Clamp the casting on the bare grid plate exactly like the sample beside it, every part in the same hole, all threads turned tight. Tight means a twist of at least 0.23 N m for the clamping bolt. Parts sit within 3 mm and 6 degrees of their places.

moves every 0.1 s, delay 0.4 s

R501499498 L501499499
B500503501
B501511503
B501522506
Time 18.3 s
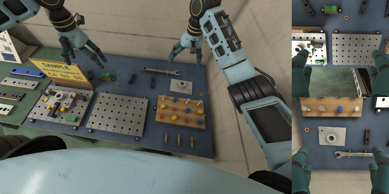C561 R549600356500600500401500515111t519434631i519566631m481566631r481434631e578573291 L445583336500600500599500486112t519566631i519434631m481434631r481566631e390541284

L496501499 B502533510
B502542513
B503549515
B503554516
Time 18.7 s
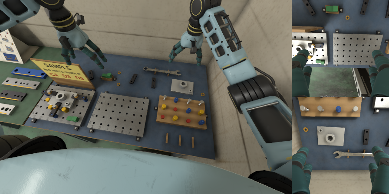C561 R548600356500600500401500515111t519434631i519566631m481566631r481434631e577573291 L445583337500600500599500486112t519566631i519434631m481434631r481566631e389541285

B503556516
B502556516
B502554516
B502550515
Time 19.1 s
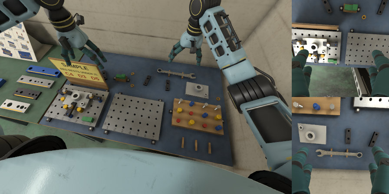C561 R548600356500600500401500514111t519434631i519566631m481566631r481434631e581572290 L445584336500600500599500486112t519566631i519434631m481434631r481566631e393541284

B502544513
B502535510
B502525507
B501514504
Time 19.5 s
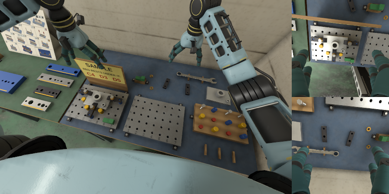C561 R549600356500600500401500515111t519434631i519566631m481566631r481434631e581573290 L445584336500600500599500486112t519566631i519434631m481434631r481566631e393541284

hold
R503500498
hold
hold
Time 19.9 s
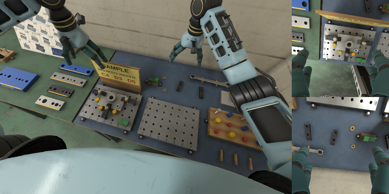C561 R550600356501600500401501515111t519434631i519566631m481566631r481434631e581573290 L446584336501600500599499486112t519566631i519434631m481434631r481566631e393540284

hold
hold
hold
hold
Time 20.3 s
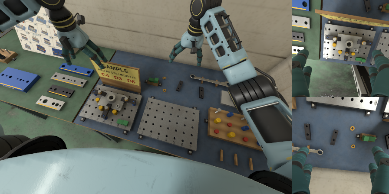C561 R549600356500600500401500515111t519434631i519566631m481566631r481434631e577573291 L445583336500600500599500486112t519566631i519434631m481434631r481566631e389541285

hold
hold
hold
hold
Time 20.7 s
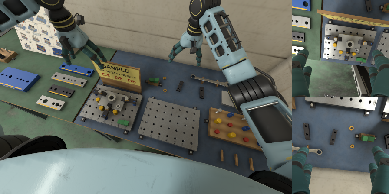C561 R549600356500600500401500515111t519434631i519566631m481566631r481434631e578572291 L445584336500600500599500486112t519566631i519434631m481434631r481566631e390541284

R500500499
R497503500501501499500
R491510502504503498500
R481519505507506497500e493506499
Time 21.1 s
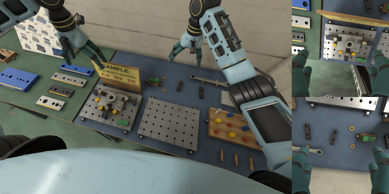C561 R549600356500600500401500515111t519434631i519566631m481566631r481434631e578572291 L445584336500600500599500486112t519566631i519434631m481434631r481566631e390541284

R470529507511508497500e492509498
R458537508514509498500e489511497
R445546506518509500500e486516496
R436550504523508503500e487518494
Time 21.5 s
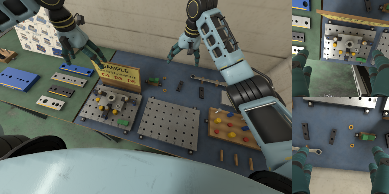C561 R546602357502600502401501517111t519434631i519566631m481566631r481434631e577573291 L445583336500600500599500486112t519566631i519434631m481434631r481566631e390541284

R438543507528503507500e496517492
R456524516534494510500e515511491
R482497526540483511500e539502490
R503472528544473509500e558492487
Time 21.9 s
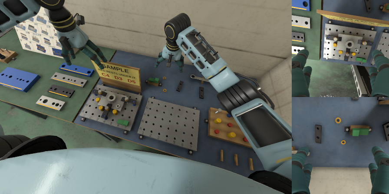C561 R531616361506598519404500528111t519434631i519566631m481566631r481434631e573577290 L445584336500600500599500486112t519566631i519434631m481434631r481566631e390541284

R514454521546468507500e568485482
R519440513546470510500e568481476
R523429506544475517500e563479472
R526422497538477524500e556479468
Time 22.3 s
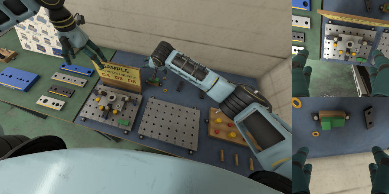C561 R517622369493581558403481515111t519434631i519566631m481566631r481434631e577581287 L445584336500600500599500486112t519566631i519434631m481434631r481566631e391541284

R526429482528473525500e550479465
R526449464515467519500
R528478447501463508500e539480461
R535507436487465496500e534481460
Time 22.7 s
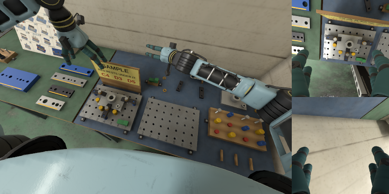C561 R522600376460537584409472470111t519434631i519566631m481566631r481434631e599575280 L445583336500600500599500486112t519566631i519434631m481434631r481566631e390541284

R548538431473471483500e529481460
R566556431463481473500e525481459
R583563434458492467500e520483461
R598561438457504462500e516484462
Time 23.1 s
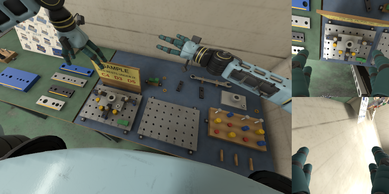C561 R530583362426512566435462434111t519434631i519566631m481566631r481434631e616566268 L445584336500600500599500486112t519566631i519434631m481434631r481566631e390541284

R607552441459514460500e512484466
R609539445462521460500e509486469
R605526449468525462500
R594514453474526465500
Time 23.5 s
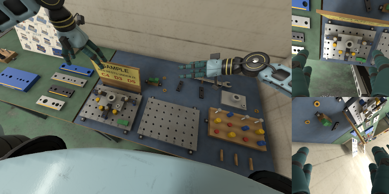C561 R554603338426558535435453440111t519434631i519566631m481566631r481434631e626560252 L445583337500600500599500486112t519566631i519434631m481434631r481566631e390541285

R579505459480524469500
R561499467485520475500
R543497476490515482500
R525497486494509489500
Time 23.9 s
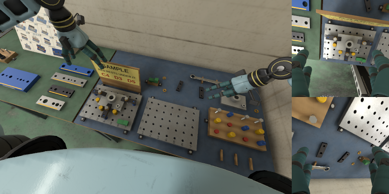C561 R592618319468594514407471478111t519434631i519566631m481566631r481434631e630554239 L445583337500600500599500486112t519566631i519434631m481434631r481566631e390541285

R511498493
hold
hold
hold
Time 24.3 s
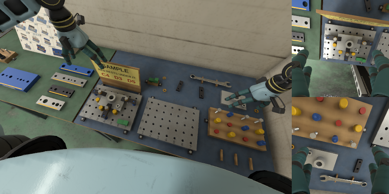C561 R614618307497600502400497504111t519434631i519566631m481566631r481434631e631552233 L445583337500600500599500486112t519566631i519434631m481434631r481566631e390541285

hold
hold
R500499498
hold
R499499498
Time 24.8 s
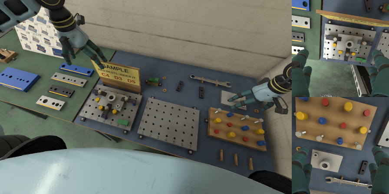C561 R615618306500600500400500506111t519434631i519566631m481566631r481434631e631552232 L445583337500600500599500486112t519566631i519434631m481434631r481566631e390541285

R499499499
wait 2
R500507501t500510500i500491500m500491500r500509500 L506496495
R500516503500499500500t500512500i500488500m500488500r500512500 L514492490
R500527505500498500500t500511500i500489500m500489500r500512500 L525486483
R500534507500497500500t500511500i500489500m500489500r500511500 L533482478
R500538507500496500500t500511500i500489500m500489500r500511500 L539478474
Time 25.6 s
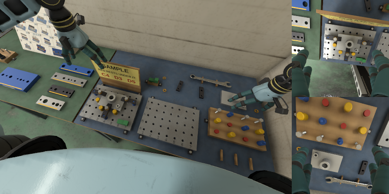C561 R615618306500600500400500506111t519434631i519566631m481566631r481434631e631552232 L445583337500600500599500486112t519566631i519434631m481434631r481566631e390541285

R500537507501496499500t500511500i500489500m500489500r500511500 L542476472
R500530505t500511500i500489500m500489500r500511500 L543475471
R499522503501498499500t500511500i500489500m500489500r500511500 L543476471e524479518
R499512501t500511500i500489500m500489500r500511500 L540478473e525480517
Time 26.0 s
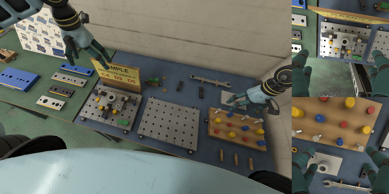C561 R615626308500600499400500503090t519447631i519554631m481554631r481447631e631554235 L453579332500600500599500486112t519566631i519434631m481434631r481566631e392539288

Rt500512500i500489500m500489500r500511500 L535480476e524483515
Rt500512500i500489500m500489500r500511500 L526484481e519485510
Rt500506500i500489500m500489500r500511500 L517489487e513487505
Rt500504499i500494499m500494499r500506499 L508494492
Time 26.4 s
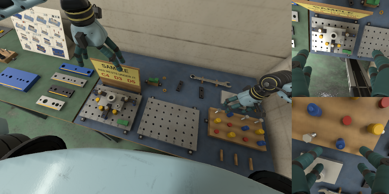C561 R615638311500600500400500500063t519461631i519541632m481541632r481459632e629558240 L468571322500600500599500486112t519566631i519434631m481434631r481566631e399533294

Rt500502499i500498499m500498499r500502499 L503498496
Rt500506498i500494498m500494498r500506498
Rt500499500i500499500m500499500r500501500
Rt500502500i500494499m500494499r500506499
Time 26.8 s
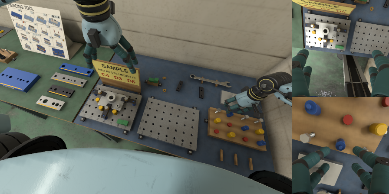C561 R615639311500600500400500499038t519475632i519529632m481529632r481471632e629558240 L478565315500600500599501486112t519566631i519434631m481434631r481566631e406527298

Rt500505499i500490498m500490498r500510498
Rt500501500i500498500m500498500r500502500
Rt500498501i500503501m500503501r500497501 L498499499
L498499498
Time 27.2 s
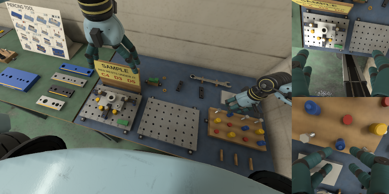C561 R615639311500600500400500499029t519478630i519524630m481524630r481477630e629558240 L480565315500600500599500486112t519566631i519434631m481434631r481566631e407526298

hold
hold
hold
R500507499
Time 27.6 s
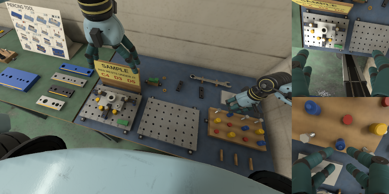C561 R615639311500600500400500499024t519479630i519520630m481520630r481480630e629558240 L480565315500600500599500486112t519566631i519434631m481434631r481566631e407526298

R500515498
R499519498
R499518499
R499512499
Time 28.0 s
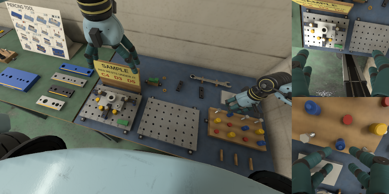C561 R615639311500600500400500499030t519477631i519523631m481523631r481477631e629558240 L479564314500600500599500486112t519566631i519434631m481434631r481566631e407526298

hold
hold
hold
Rt500506500i500494500m500494500r500506500
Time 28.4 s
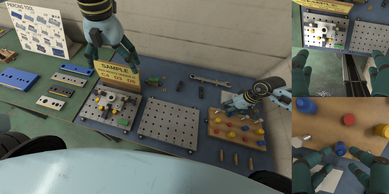C561 R615646311500600500400500499030t519477631i519523631m481523631r481477631e629560241 L479564314500600500599500486112t519566631i519434631m481434631r481566631e407526298

Rt500503500i500498500m500498500r500502500
Rt500508498i500488497m500488497r500512497
Rt500506500i500495500m500495500r500505500
Rt500505500
Rt500499500i500502500m500498501r500502501
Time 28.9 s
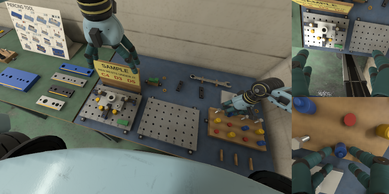C561 R615647311500600500400500499028t519478631i519523631m481523631r481477631e629560242 L479564314500600500599500486112t519566631i519434631m481434631r481566631e407526298

Rt500503499i500497499m500499500r500501500
Rt500510496i500485494m500488495r500512495
Rt500517493i500475489m500479489r500521489
Rt500519491i500471486m500476487r500524487
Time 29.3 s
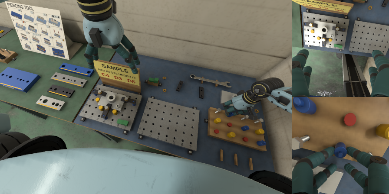C561 R616647311500600500400500499018t519483632i519518631m481516631r481485631e629560242 L479564314500600500599500486112t519566631i519434631m481434631r481566631e407526298

Rm500483491r500517491
Rt500518492
R499497499
R499489499i500471486m500484491r500516491
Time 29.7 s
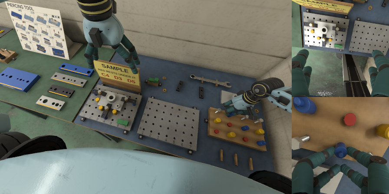C561 R615647311500600500400500499016t519485630i519517630m481506627r481494627e629560242 L479564314500600500599500486112t519566631i519434631m481434631r481566631e407526298

R498479499
R490471498500496501500
R479469497500491501500
R461475494500482501500 L498500499
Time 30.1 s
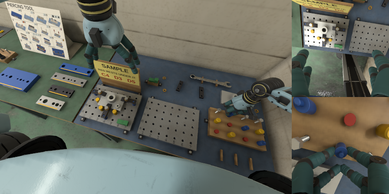C561 R615646311500600500400500499015t519485630i519517630m481505627r481495627e629560242 L479564314500600500599500486112t519566631i519434631m481434631r481566631e406526298

R445484492500475501500
R434492491499471501500e497502516
R430497490499469501500
R430499489499468501500
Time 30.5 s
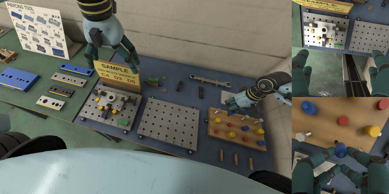C561 R611637310500600500400500492015t519485630i519517631m481505627r481495627e629558240 L479564314500600500599500486112t519566631i519434631m481434631r481566631e406526298

R431501488499469501500
R436507489499471501500
R445513490499475501500
R461517492500482501500
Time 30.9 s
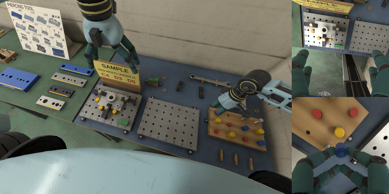C561 R588634307499600500409499458015t519485630i519517631m481505627r481495627e629558244 L479564315500600500599500486112t519566631i519434631m481434631r481566631e407526298

R478518495500490501500
R491512497
R497506498
hold
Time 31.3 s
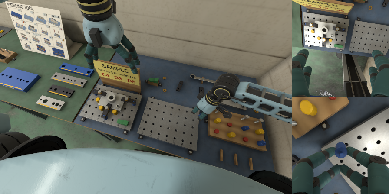C561 R567637304499600498429498429015t519485630i519517631m481505627r481495627e624564255 L479564315500600500599500486112t519566631i519434631m481434631r481566631e407526298

hold
hold
hold
R501501500499500500500
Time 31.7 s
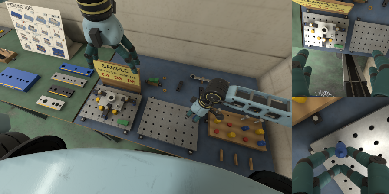C561 R563642303499600498433498425015t519485630i519517631m481505627r481495627e622567258 L479564314500600500599500486112t519566631i519434631m481434631r481566631e407526298

R501503500
R501505500
R500505499
R500506499
R500506499
R500506499
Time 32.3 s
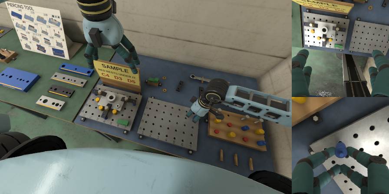C561 R563642303498600497433497426015t519485630i519517631m481505627r481495627e622567258 L479564315500600500599500486112t519566631i519434631m481434631r481566631e407526298

R499506499
R499506499t500517493i500471485
R500505499
R500503499
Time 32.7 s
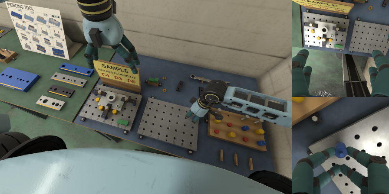C561 R563645303498600497433497426015t519485630i519517631m481505627r481495627e621568258 L479564315500600500599500486112t519566631i519434631m481434631r481566631e407526298

hold
hold
Rt500513495i500478490m500488494r500512494
Rt500504498i500492497m500496498r500504498
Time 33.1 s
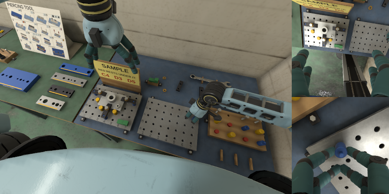C561 R563647303498600497433497426015t519485630i519517631m481505627r481495627e621569258 L479564315500600500599500486112t519566631i519434631m481434631r481566631e407526298

Rt500499500i500501500m500501500r500499500
Rt500497500i500503500m500503500r500497500
Rt500495500i500505500m500505500r500495500
Rt500492500i500507500m500511502r500488502
Rt500494501i500505500m500512503r500487503
R500500499t500497501i500502500m500511503r500489503
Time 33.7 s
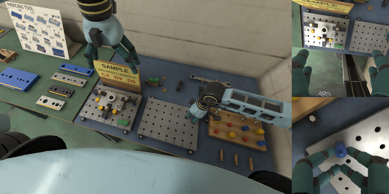C561 R563647303498600497433497426018t519484630i519518631m481507628r481493628e621569258 L479564315500600500599500486112t519566631i519434631m481434631r481566631e407526298

R500498499m500508502r500493502
R500491499i500499500r500496501e500494503
R501482499500499500500
R509476497500495500500r500498500
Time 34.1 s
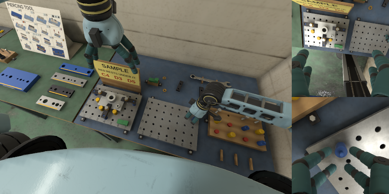C561 R563647303498600497433497426032t519476631i519524631m481517629r481483629e621569258 L479564315500600500599500486112t519566631i519434631m481434631r481566631e407526298

R521475493500490500500
R536480489500483499500
R549487486500477499500
R556493484500473500500
